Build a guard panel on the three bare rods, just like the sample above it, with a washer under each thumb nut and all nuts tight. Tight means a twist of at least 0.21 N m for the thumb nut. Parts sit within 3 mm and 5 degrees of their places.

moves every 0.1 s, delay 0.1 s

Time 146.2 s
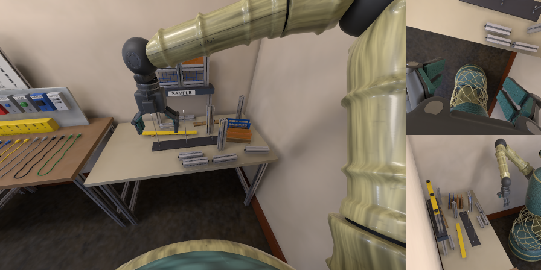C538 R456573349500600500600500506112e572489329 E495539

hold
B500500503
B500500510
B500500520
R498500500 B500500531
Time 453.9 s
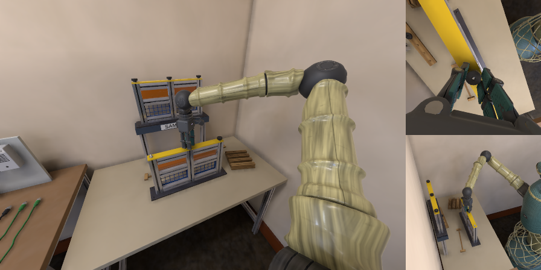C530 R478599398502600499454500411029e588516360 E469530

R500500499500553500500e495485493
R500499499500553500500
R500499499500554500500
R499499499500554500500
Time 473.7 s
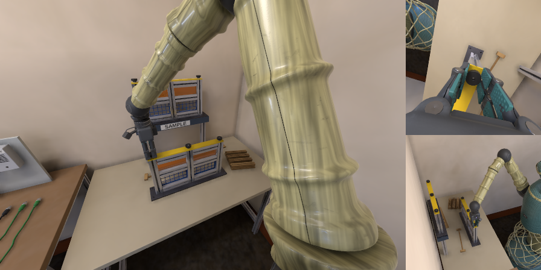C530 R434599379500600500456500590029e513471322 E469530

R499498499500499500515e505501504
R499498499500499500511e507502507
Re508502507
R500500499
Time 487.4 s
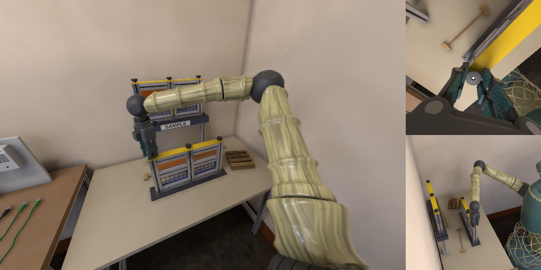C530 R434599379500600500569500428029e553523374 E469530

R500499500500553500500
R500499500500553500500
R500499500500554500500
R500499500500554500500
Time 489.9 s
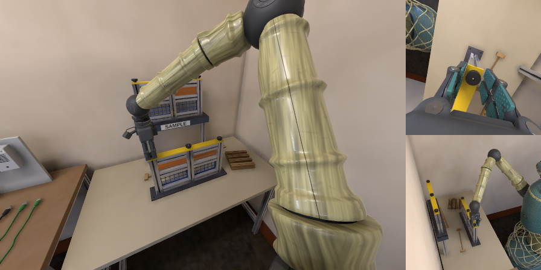C530 R434599379500600500457500590040e532482342 E469530

R500501500500490500500
R500500500500480500500
R501500500500466500500
R500500500500453500500
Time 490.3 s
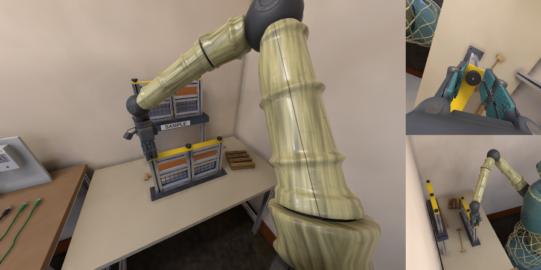C530 R434599379500600500443500582040e534484345 E469530

R500500500500447500500
R500500500500447500500
R500500500500447500500
R500500500500447500500
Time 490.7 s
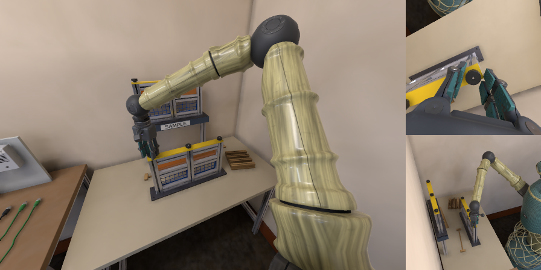C530 R434599379500600500402500521040e542494355 E469530

R499501500500447500500
R499501499500446500500
R500500499500447500500
R500500500500447500500
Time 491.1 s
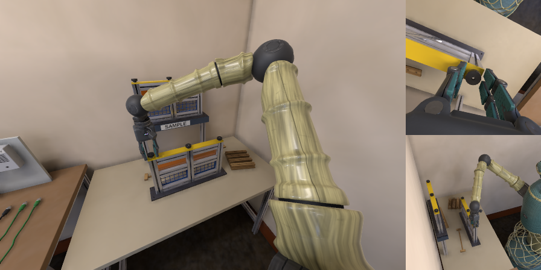C530 R433599379500600500418500443040e547505363 E469530

R500500500500446500500
R500500500500446500500
R500500499500447500500
R500501499500447499500
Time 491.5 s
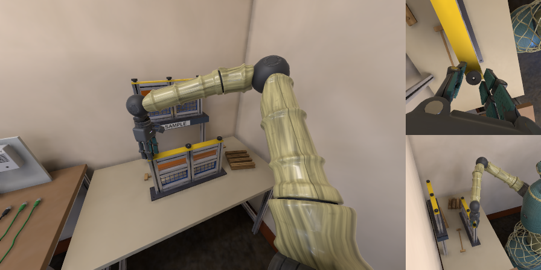C530 R434599379500600500484500401040e551514369 E469530

R500501500500447499500
R499500500499446500500
R500500500499446500500
R500500500500447500500
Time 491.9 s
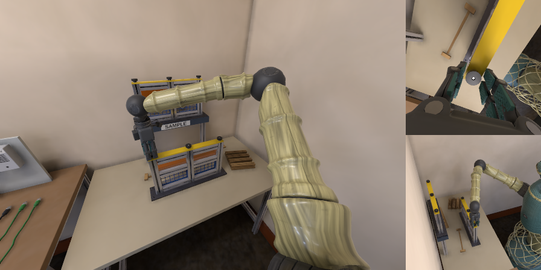C530 R434599379500600500552500415040e553522374 E469530

R499500499500446500500
R500500499500448500500
R500500500500448500500
R500500500500449500500
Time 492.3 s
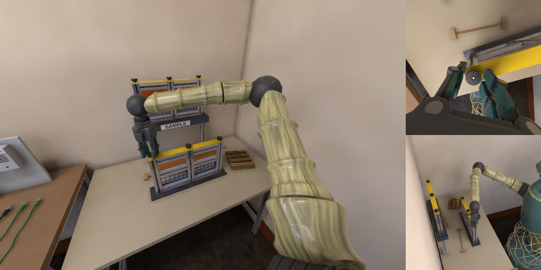C530 R434599379500600500599500489040e554529377 E469530

R499500499500449500500
R499500499500449500500
R500500500501449500500
R500500500501450500500
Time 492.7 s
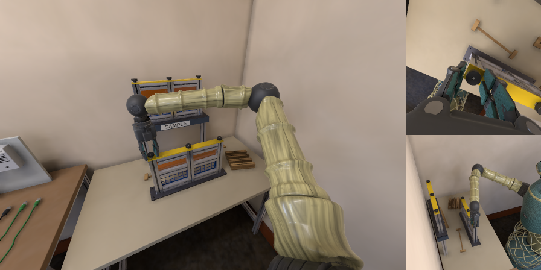C530 R434599379500600500578501562040e554535379 E469530

R500500499500460499500e499512504
R500500499500473499500
R500500500500486500500
hold
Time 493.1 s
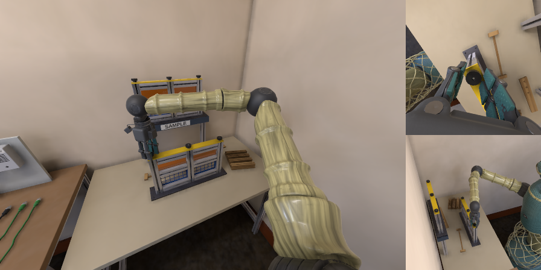C530 R434599379500600500530500596040e554539380 E469530

hold
R499500500500500500480
hold
hold
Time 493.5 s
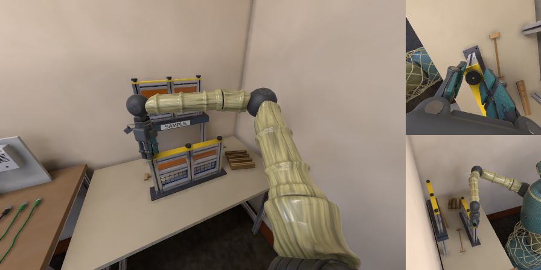C530 R434599379500600500526500597040e554540381 E469530

R500500500
R500500500500501500500
R500500500500507500500
R500500500500515500500
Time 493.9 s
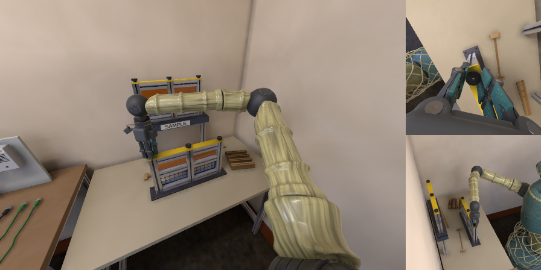C530 R434599379500600500526500597029e554540381 E469530

R500500500500529500500
R500500500500543500500
R500500500500550500500
R500500500500551500500
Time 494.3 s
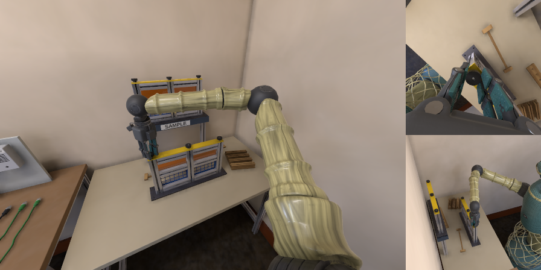C530 R434599379500600500563500577029e554536380 E469530

R500500500500551500500
R500500500500550500500
R500500500500551500500e499489496
R500500500500553500500
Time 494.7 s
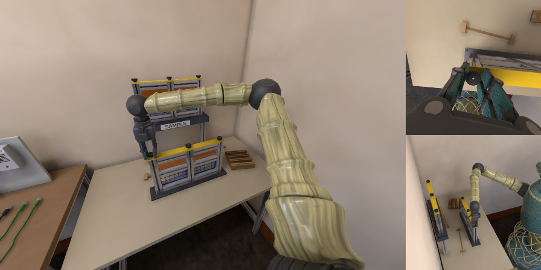C530 R434599379500600500599500512029e554530377 E469530

R500500500500553500500
R500500500500553500500
R500499500500553500500
R500499500500554500500
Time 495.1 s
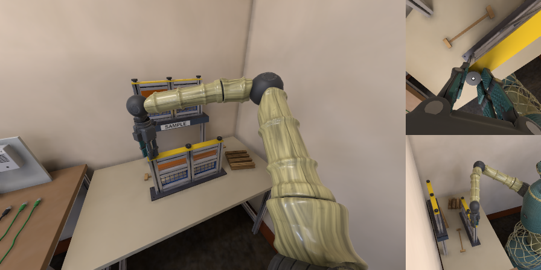C530 R434599379500600500577500437029e553524375 E469530

R500499500500554500500
R500499500500554500500
R499499500500553500500
R499499500500553500500
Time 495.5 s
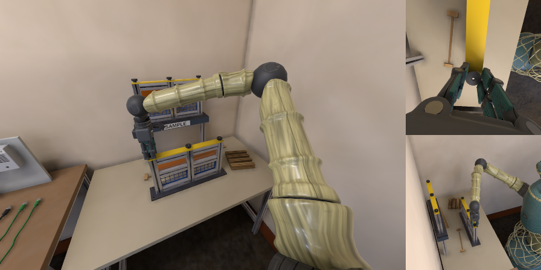C530 R434599379500600500517500401029e551516371 E469530

R499499500500553500500
R499499500500553500500
R499499499500554500500
R499499499500553500500
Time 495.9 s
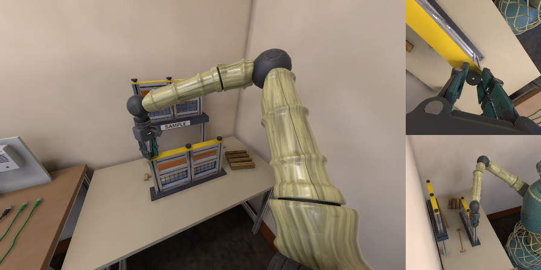C530 R434599379500600500432499426029e549507365 E469530

R499499499500553499500
R499499499500553499500
R499499499500553500500
R499499499501553500500
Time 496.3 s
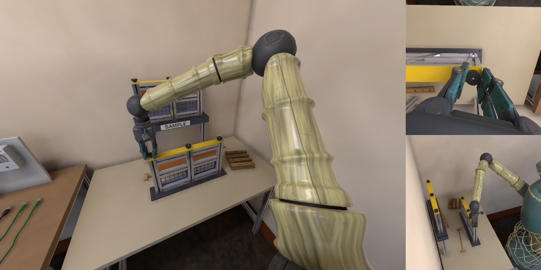C530 R434599379500600499400500499029e544497358 E469530

R499499499500553499500
R499498499500553499500
R499498499500545499500
R499498499500532499500
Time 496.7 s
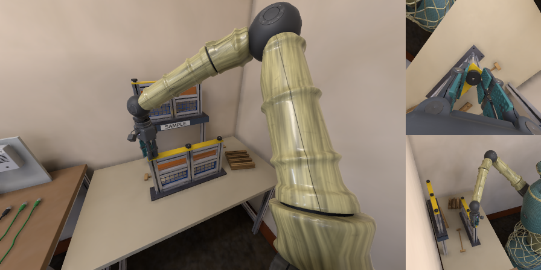C530 R434599379499600499430500571029e537487348 E469530

R499498499500519499500
hold
hold
hold
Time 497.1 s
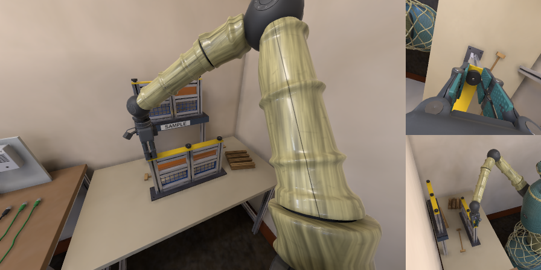C530 R434599379500600500456500590029e533482343 E469530

R499498499500499500515
R499498499500499500511
hold
hold
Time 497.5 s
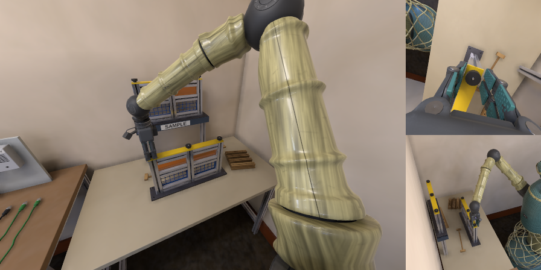C530 R434599379500600500456500590041e533482343 E469530

R501501500500496500500
R500501500500488500500
R500500500500474500500
R500500500500459500500
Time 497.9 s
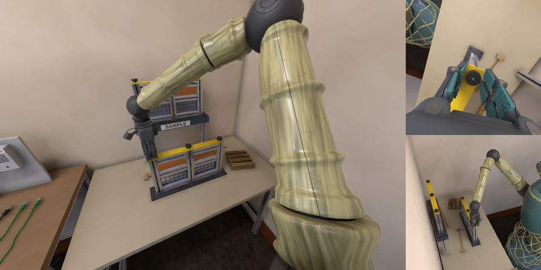C530 R434599379500600500444500583040e534484345 E469530

R500500500500450500500
R500500500500447500500
R500500500500447500500
R500500500500447500500
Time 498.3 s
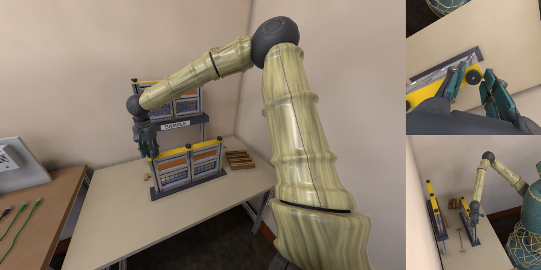C530 R434599379500600500405500532040e541493354 E469530

R500501500500447500500
R500501500500447500500
R499500499500446500500
R499500499500446500500
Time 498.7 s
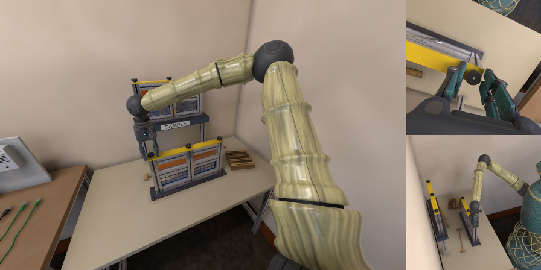C530 R434599379500600500416500445040e547504363 E469530

R500500500500447500500
R500500500500446500500
R500500500500447500500
R500500500500447500500
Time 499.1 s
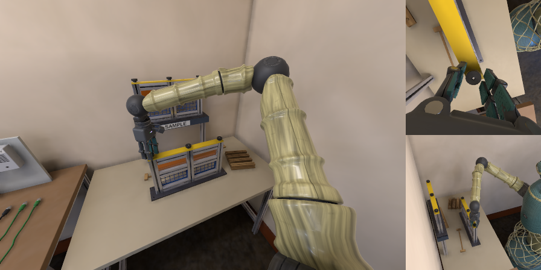C530 R434599379500600500483500402040e551513369 E469530

R500500499500447500500
R499501499500446500500
R500501500500447499500
R500500500500447499500
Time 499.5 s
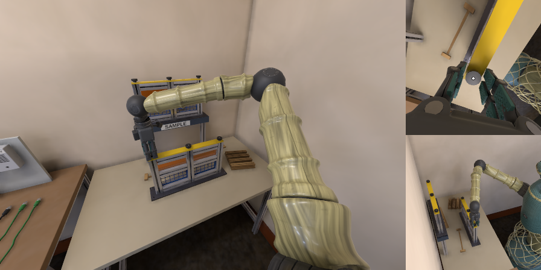C530 R434599379500600500559500419040e553522373 E469530

R499500499500446500500
R500500499500447500500
R500500500500448500500
R500500500500448500500
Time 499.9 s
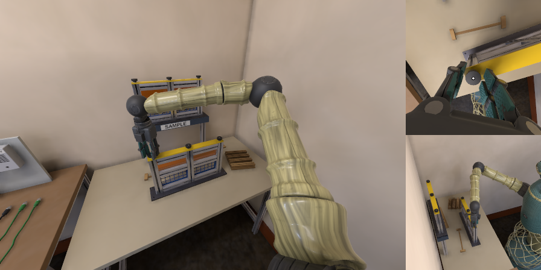C530 R434599379500600500597500477040e554528376 E469530

R500500500500449500500
R499500499500449499500
R499500499500449499500e499516506
R499500499500449500500
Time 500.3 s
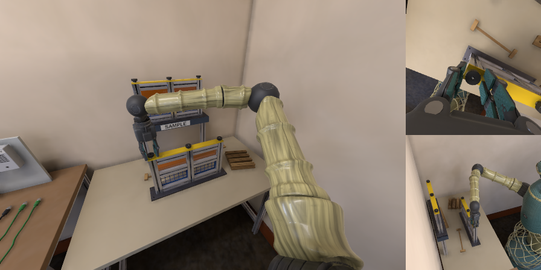C530 R434599379500600500585500552040e554534379 E469530

R500500500500454500500
R500500500500465500500
R500500500500478500500
R500500500500490500500
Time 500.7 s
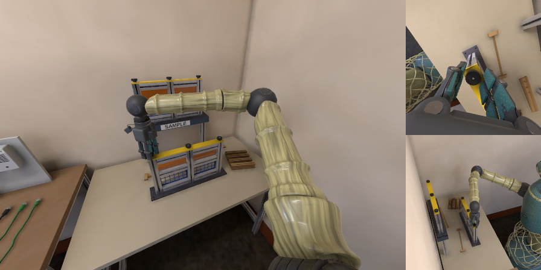C530 R434599379500600500531500595040e554540381 E469530

hold
hold
R500500499500500500480
hold
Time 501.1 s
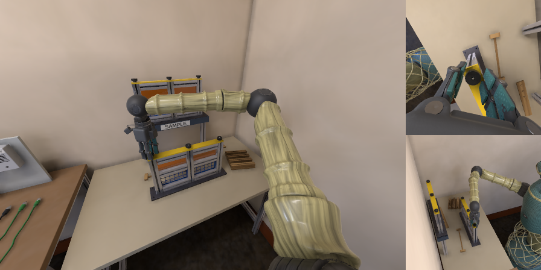C530 R434599379500600500526500597040e555540381 E469530

hold
hold
R500500500500503500500
R500500500500510500500
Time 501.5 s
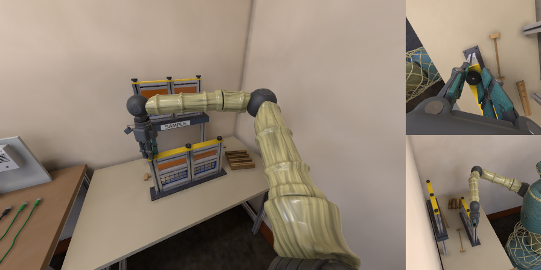C530 R434599379500600500526500597028e555540381 E469530

R500500500500521500500
R500500500500535500500
R500500500500546500500
R500499500500551500500
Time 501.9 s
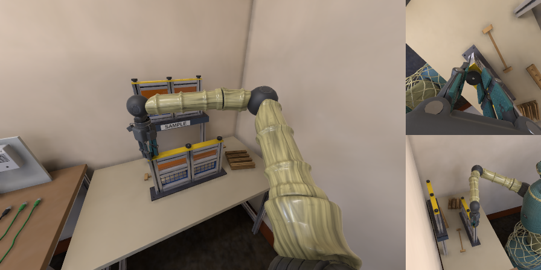C530 R434599379500600500562500579028e555538380 E469530

R500499500500552500500e499489496
R500499500500551500500
R500499500500551500500
R500499500500551500500
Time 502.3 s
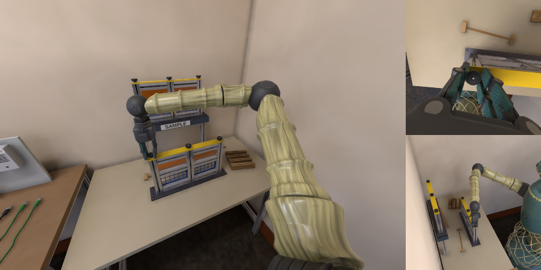C530 R434599379500600500599500512028e554533378 E469530

R500499500500551500500
R500499500500551500500
R500499500500552500500
R500499500500552500500
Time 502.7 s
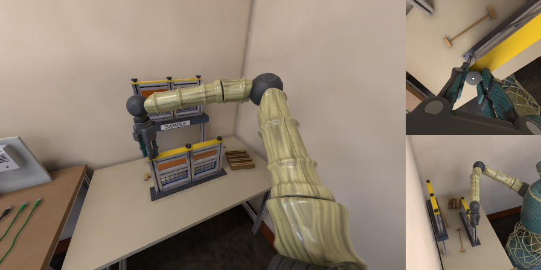C530 R434599379500600500579500438028e553526375 E469530

R500499500500551500500
R500499500500552500500
R500499500500551500500
R500499500500551500500
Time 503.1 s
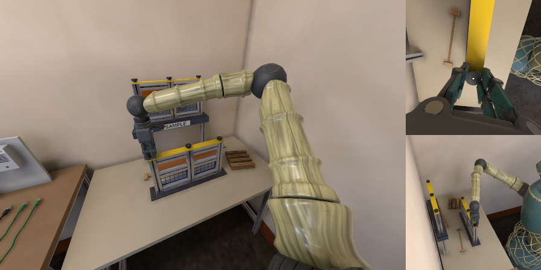C530 R434599379500600500522500402028e552518372 E469530

R500499500500551500500e495483490
R500499500500552500500
R500499499500551499500
R500499499500551499500
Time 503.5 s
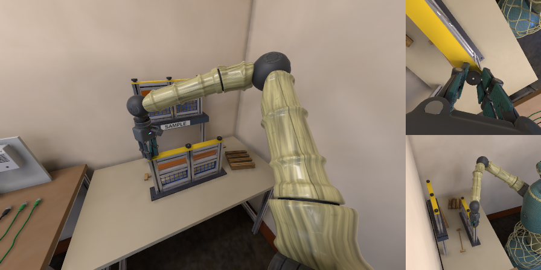C530 R434599379499600500447499415028e550511367 E469530

R500498499500551500500
R500498499500551500500
R500498499500551500500
R499498499500552499500
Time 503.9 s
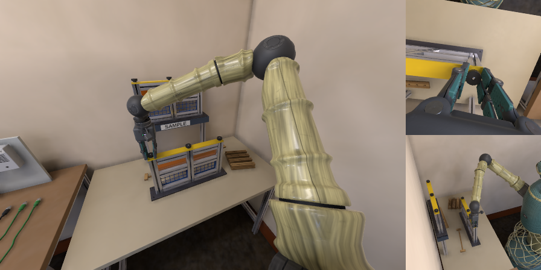C530 R434599379499600500401499486028e546501361 E469530

R499498499500552499500
R499498499500552499500
R499498499501548499500
R499498499501537500500
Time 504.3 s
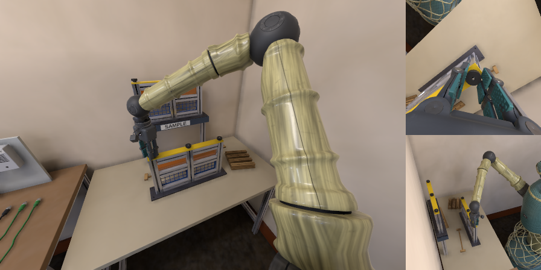C530 R434600379500600499419500559030e540491352 E469530

R499498499500525500500
R499498499500519500500
R499498499500517500500
R499498499500514500500
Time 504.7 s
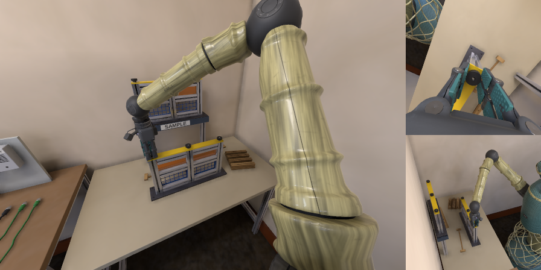C530 R434600379500600500445500583029e535485346 E469530

R499498499500511500500
R499498499500507500500
hold
hold
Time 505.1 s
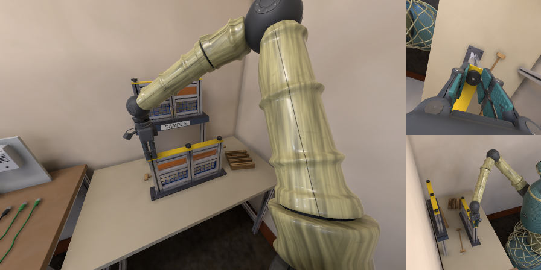C530 R434600379500600500455500589029e533484344 E469530

R499498499500502500514
R499498499500502500511
hold
R500496498
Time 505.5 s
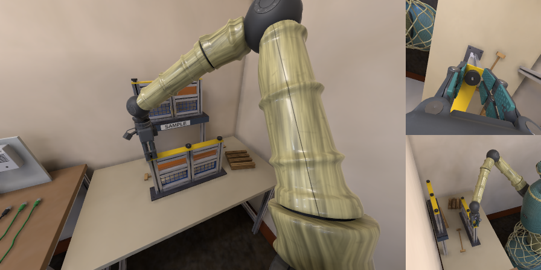C530 R434600380500600500456500590038e533484344 E469530

R500494498500500500500
R500489500
R501480497500500500514
R506472487
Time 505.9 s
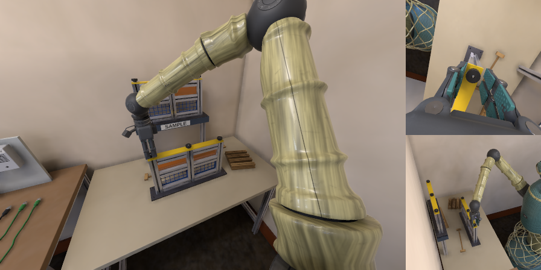C530 R434596379500600500456500590040e534483343 E469530

R510471476500500500532
R513476469
R513484469500500500513
R510491476e515494491
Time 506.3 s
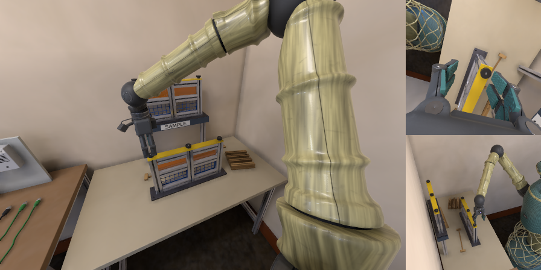C530 R437586371500600500456499590072e541477336 E469530

R507495485e513501501
Re507503504
hold
hold
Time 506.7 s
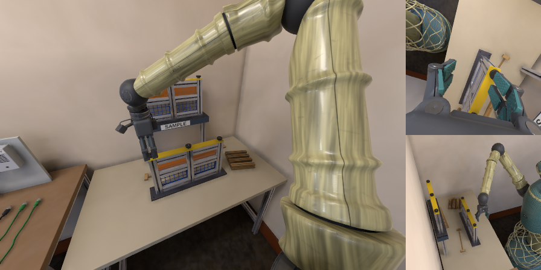C530 R440583363500600501456499590080e546475334 E469530

R499499499
hold
hold
hold
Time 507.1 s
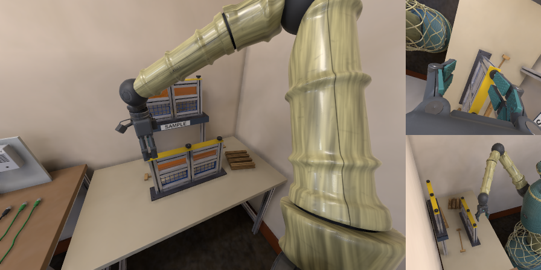C530 R440583363500600500456500590080e546475334 E469530

hold
hold
hold
hold
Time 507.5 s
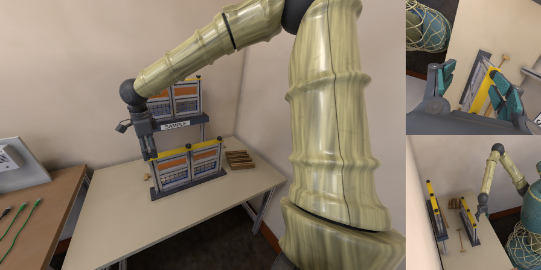C530 R440583363500600500456500590080e547475334 E469530

hold
hold
hold
hold
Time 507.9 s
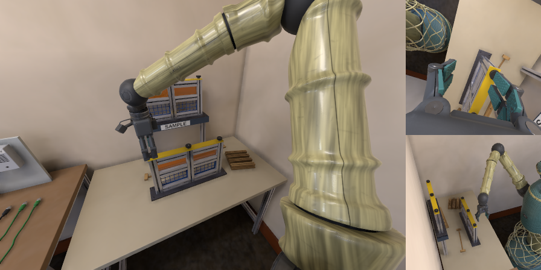C530 R440583363500600500456500590080e547475334 E469530

done
